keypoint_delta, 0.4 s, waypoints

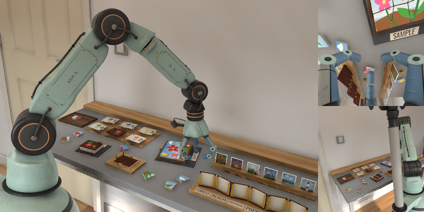R 157 568 977, 10 99 -6, 89 -7 45, 47, tips 0 -31 133, 27 15 133, -27 15 133. Base. Camera 1427, 1 36 93, 100 -3 0

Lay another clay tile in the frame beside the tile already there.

R583517444487500519493500461t500500500i500500500m500500500
